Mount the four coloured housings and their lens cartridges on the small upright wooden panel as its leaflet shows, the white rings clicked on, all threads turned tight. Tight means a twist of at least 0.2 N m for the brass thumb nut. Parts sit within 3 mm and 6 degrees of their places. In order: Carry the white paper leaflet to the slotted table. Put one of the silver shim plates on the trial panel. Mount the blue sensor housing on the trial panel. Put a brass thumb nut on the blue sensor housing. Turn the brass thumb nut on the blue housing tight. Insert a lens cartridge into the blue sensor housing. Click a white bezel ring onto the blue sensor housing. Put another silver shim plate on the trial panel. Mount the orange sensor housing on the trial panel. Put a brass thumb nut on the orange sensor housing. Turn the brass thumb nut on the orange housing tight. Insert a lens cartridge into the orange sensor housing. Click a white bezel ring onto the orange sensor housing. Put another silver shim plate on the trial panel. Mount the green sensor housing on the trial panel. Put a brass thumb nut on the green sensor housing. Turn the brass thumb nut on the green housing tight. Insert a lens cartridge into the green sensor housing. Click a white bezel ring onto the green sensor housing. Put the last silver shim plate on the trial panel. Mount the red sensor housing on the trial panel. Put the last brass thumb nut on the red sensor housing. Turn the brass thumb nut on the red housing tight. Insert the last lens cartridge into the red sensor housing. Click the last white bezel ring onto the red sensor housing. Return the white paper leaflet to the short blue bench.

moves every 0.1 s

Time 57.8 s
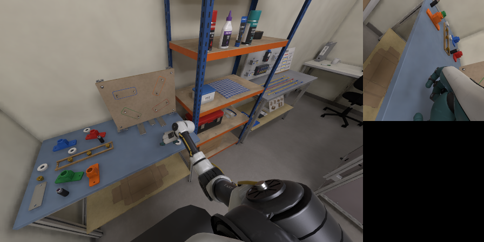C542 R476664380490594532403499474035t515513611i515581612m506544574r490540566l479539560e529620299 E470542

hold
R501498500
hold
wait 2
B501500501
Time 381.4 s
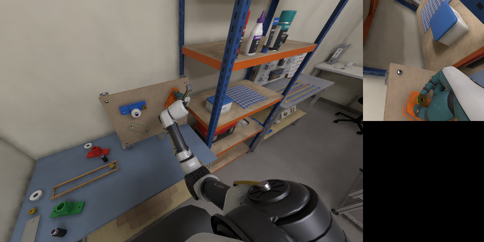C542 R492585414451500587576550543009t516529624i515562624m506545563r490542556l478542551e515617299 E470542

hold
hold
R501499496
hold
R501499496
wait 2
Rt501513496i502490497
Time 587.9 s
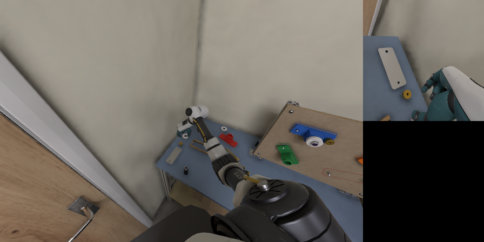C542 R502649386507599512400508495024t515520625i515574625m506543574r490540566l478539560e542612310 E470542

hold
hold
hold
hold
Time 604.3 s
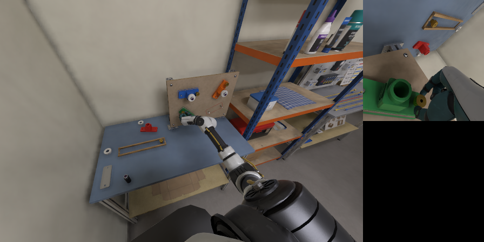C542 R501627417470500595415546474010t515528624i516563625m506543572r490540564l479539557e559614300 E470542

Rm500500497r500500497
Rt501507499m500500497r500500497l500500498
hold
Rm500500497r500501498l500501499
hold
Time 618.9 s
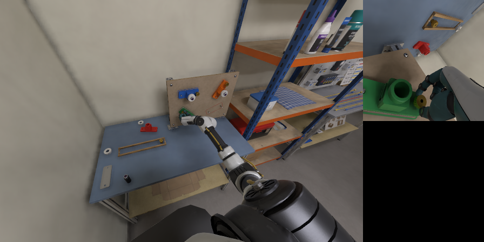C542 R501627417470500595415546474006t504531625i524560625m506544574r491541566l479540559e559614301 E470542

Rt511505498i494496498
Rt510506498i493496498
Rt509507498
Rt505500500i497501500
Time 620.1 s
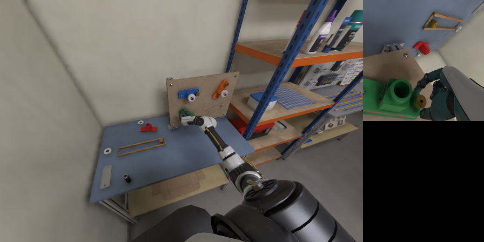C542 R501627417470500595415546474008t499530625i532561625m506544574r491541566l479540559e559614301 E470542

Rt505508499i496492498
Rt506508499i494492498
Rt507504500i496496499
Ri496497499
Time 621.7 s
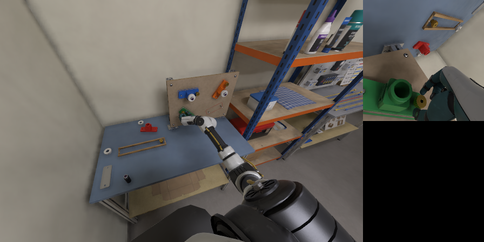C542 R501627417470500595415546473017t513524625i518567625m506544574r491541566l479540559e559614301 E470542

Rt484507500i515494500
Rt488509499i511492499
Rt496508499i504492499
Rt503508499i498492499
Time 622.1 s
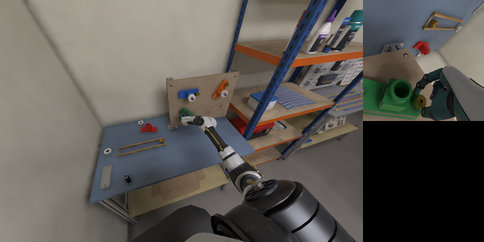C542 R501627417470500595415546474003t499533625i531558625m506544574r491541566l479540559e559614301 E470542

Rt506508500i495492499
Rt507505500i496495499
Ri496497499
Rt507503499i495498498
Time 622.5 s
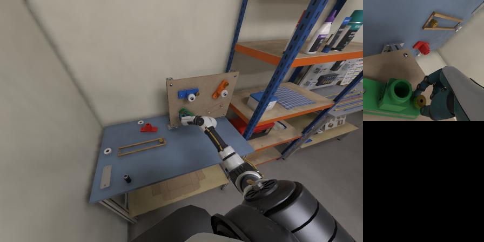C542 R501627417470500595415546474002t502533625i528557625m506544574r491541566l479540559e559614301 E470542

Rt508503499
Rt510503499i494498498
Rt511504499i494497498
Rt511505499i493497499
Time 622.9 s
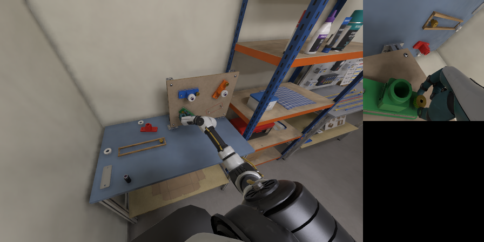C542 R501627417470500595415546474009t508529625i521561625m506544574r491541566l479540559e559614301 E470542

Rt510506499i494496499
Rt508507498
Rt504500500i498501500
Rt503497500i499504500
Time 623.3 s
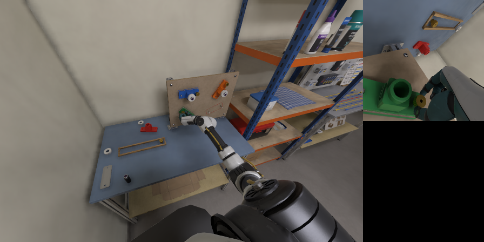C542 R501627417470500595415546473012t514527625i516564626m506544574r491541566l479540559e559614301 E470542

Rt502496500i499505500
Rt497497500i502504500
Rt490500500i509500500
Rt485505500i514496500
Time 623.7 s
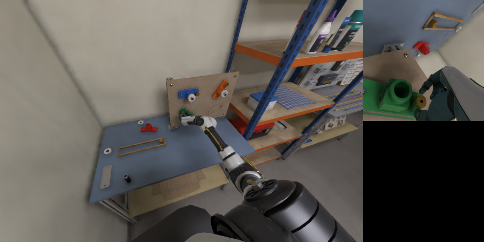C542 R501627417470500595415546473016t509524625i522567626m506544574r491541566l479540559e559614301 E470542

Rt486508499i514492499
Rt493508499i507492499
Rt500508499i499492499
R499498499t505508500i495492499
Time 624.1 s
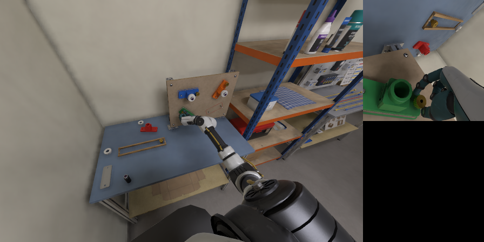C542 R501627417470500595415546474002t500533624i530557625m506544574r491541566l479540559e559614301 E470542

Rt506508500i495493499
Rt507504500i497496499
Ri496497499
Rt508503499i495498498
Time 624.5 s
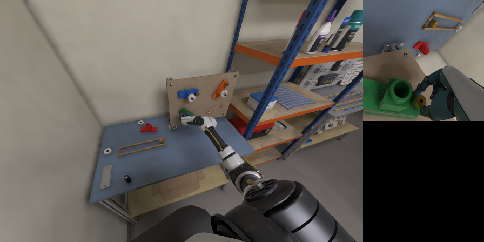C542 R501627417470500595415546474003t502532625i527557625m506544574r491541566l479540559e559614301 E470542

Rt509503499i494498498
Rt511504499i494498498
Rt511504499i494497498
Rt511506498i494496498
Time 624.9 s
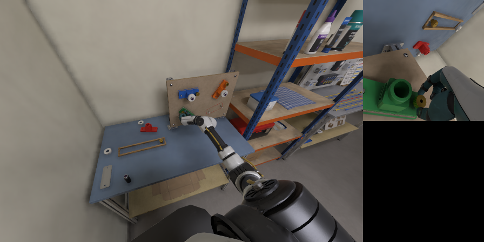C542 R501627417470500595415546474009t510528625i520562625m506544574r491541566l479540559e559614301 E470542

Rt509507498
Ri497494499
Rt503498500i498503500
Rt503496500i499506500
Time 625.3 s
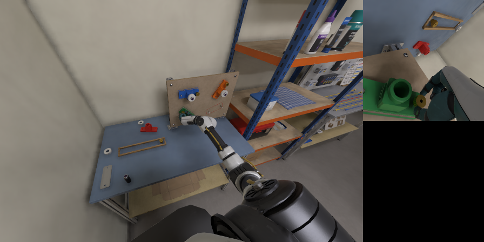C542 R501627417470500595415546473012t515526625i515564625m506544574r491541566l479540559e559614301 E470542

Rt500496500i500505500
Rt493498500i506502500
Rt486503500i512497500
Rt485507500i515493500
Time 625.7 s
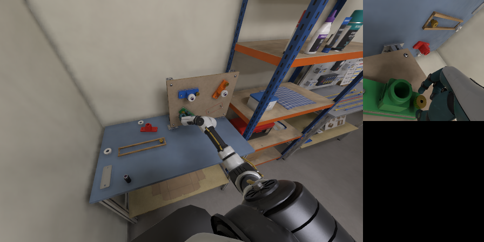C542 R501627417470500595415546473014t505525625i525565625m506544574r491541566l479540559e559614301 E470542

Rt490509500i510492500
Rt498508500i503493500
Rt504509500i497492499
Rt506508499i494492498
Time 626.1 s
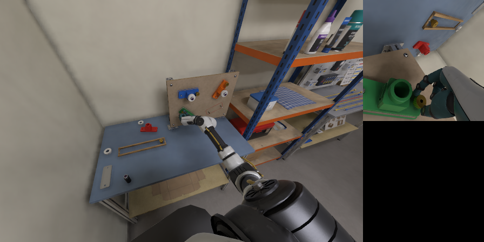C542 R501627417470500595415546474001t500533625i529556625m506544574r491541566l479540559e559614301 E470542

Rt507505500i496495499
Ri496497499
Rt508503499i496497498
Rt509503499i495498498
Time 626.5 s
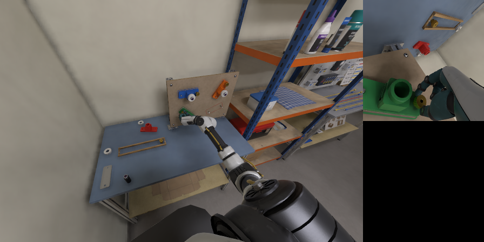C542 R501627417470500595415546474003t502532625i527557625m506544574r491541566l479540559e559614301 E470542

R499498499t510503499i494498498
Rt510504499i493497498
Rt511505498i494496498
Rt510506498i495495498
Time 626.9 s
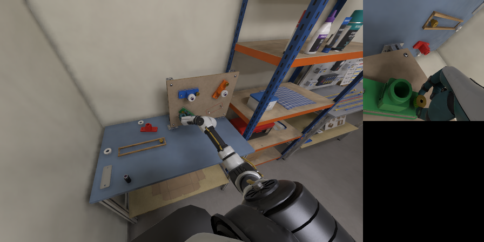C542 R501627417470500595415546473009t510528625i519562625m506544574r491541566l479540559e559614301 E470542

Rt508507498
Rt504499500i498502500
Rt503497500i499505500
Rt502496500i499505500
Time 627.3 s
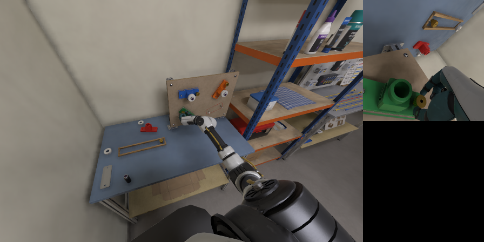C542 R501627417470500595415546473013t515526625i516564625m506544574r491541566l479540559e559614301 E470542

Rt496498500i503503500
Rt489501500i510500500
Rt484506500i514495500
Rt486508500i513493500
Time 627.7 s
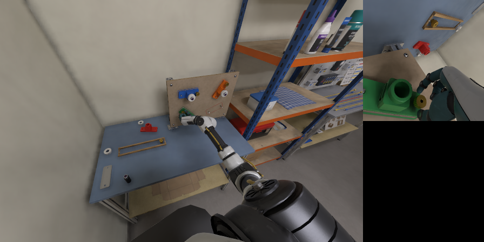C542 R501627417470500595415546473012t502527625i528564625m506544574r491541566l479540559e559614301 E470542

Rt494508500i506492500
Rt502508499i499492499
Rt507509499i495492498
Rt507505500i495494499
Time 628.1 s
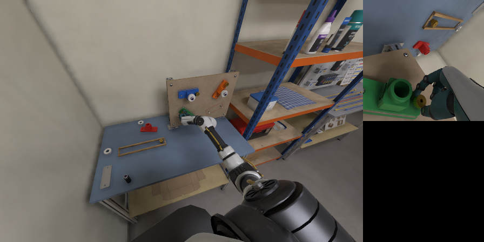C542 R501627417470500595415546474000t501535624i529556625m506544574r491541566l479540559e559614301 E470542

Ri496496499
Rt507503500i496497499
Rt508503499i495498498
Rt510503499i494498498
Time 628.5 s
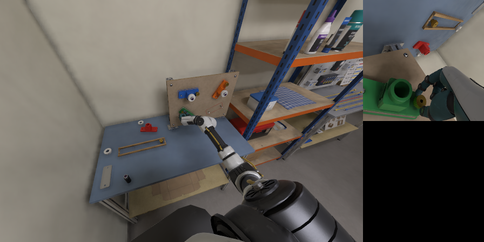C542 R501627417470500595415546474004t503532625i525559625m506544574r491541566l479540559e559614301 E470542

Rt511503499i494498498
Rt511504498i494497498
Rt510506498i494496498
Rt509507499
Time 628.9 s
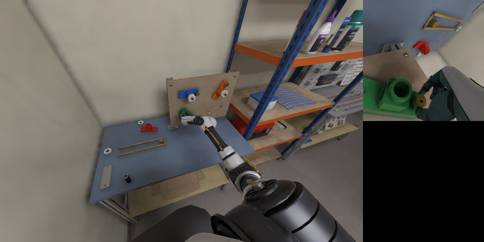C542 R501627417470500595415546474010t512528624i517562625m506544574r491541566l479540559e559614301 E470542

Rt505500500i497501500
Rt503498500i498503500
Rt503496499i499505500
Rt499497500i501504500
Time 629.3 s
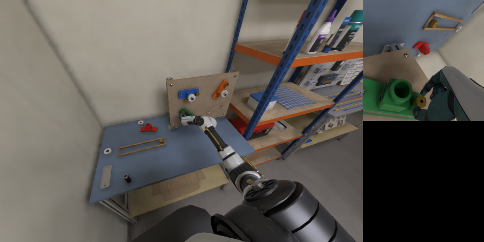C542 R501627417470500595415546473015t516525624i515566625m506544574r491541566l479540559e559614301 E470542

Rt492499500i508502500
Rt485504500i513497500
Rt484508500i514493500
Rt491508500i509492500
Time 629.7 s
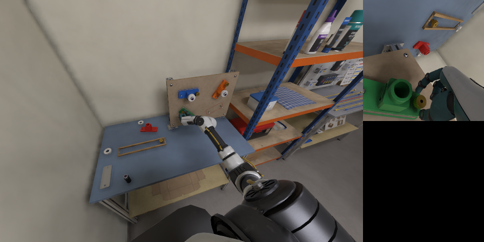C542 R501627417470500595415546474010t499528625i530563625m506544574r491541566l479540559e559614301 E470542

Rt499508500i501492500
Rt506508500i496492499
Rt507508499i495492498
Rt507505500i496496499
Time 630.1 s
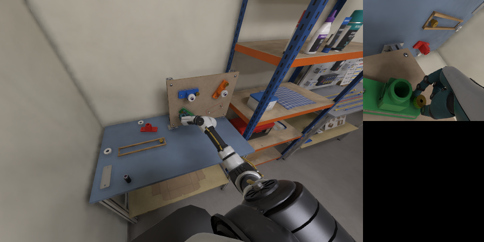C542 R501627417470500595415546474001t501534625i529556625m506544574r491541566l479540559e559614301 E470542

Rt507503500
Rt508502500i495497499
Rt509503499i494498498
Rt510503499i493498498
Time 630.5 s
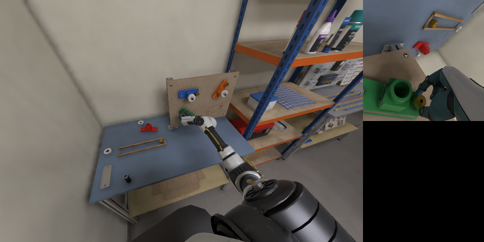C542 R501627417470500595415546473006t505531625i524560625m506544574r491541566l479540559e559614301 E470542

Rt511504499i494497498
Rt510505498i494496498
Rt509506498i495495498
Rt508507498
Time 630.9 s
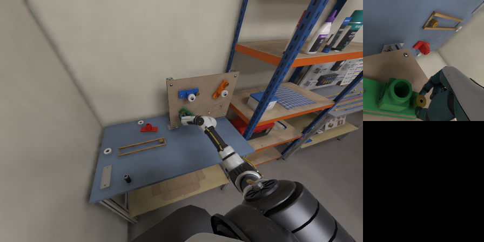C542 R501627417470500595415546474010t513528625i516562625m506544574r491541566l479540559e559614301 E470542

Rt504499500i498502500
Rt502496500i499505500
Ri500505500
Rt495498500i505503500
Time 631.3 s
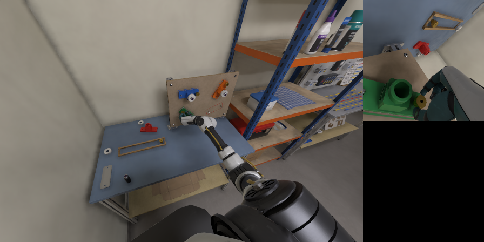C542 R501627417470500595415546473016t515524625i515567625m506544574r491541566l479540559e559614301 E470542

Rt488502500i512499500
Rt484506500i515494500
Rt488509500i511492500
Rt496508500i504492500
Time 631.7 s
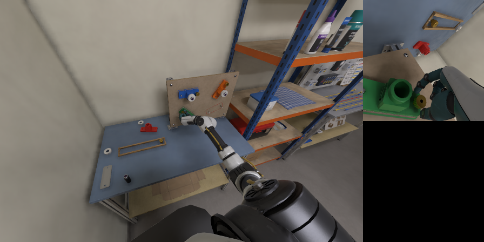C542 R501627417470500595415546474007t499530625i531561625m506544574r491541566l479540559e559614301 E470542

Rt503509500i497492499
Rt506508499i494492498
Rt507505500
Ri497497499
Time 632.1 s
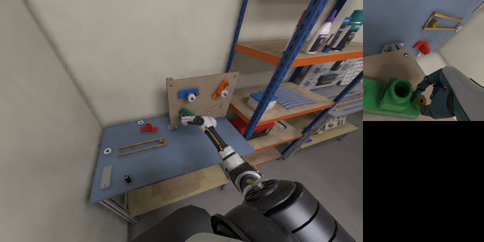C542 R501627417470500595415546474001t501534625i528556625m506544574r491541566l479540559e559614301 E470542

Rt507503500i496497499
Rt509503499i495498498
R499498499t510503499i494498498
Rt511504498i494497498
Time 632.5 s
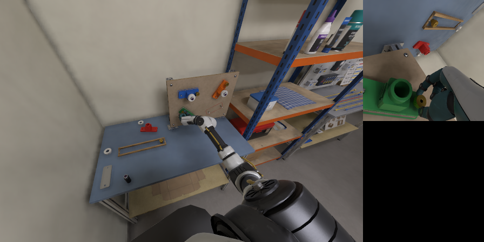C542 R501627417470500595415546474007t506530625i523560625m506544574r491541566l479540559e559614301 E470542

Rt511505498i494496498
Rt510506498i494495498
Rt508507498
Rt504500500i497501500
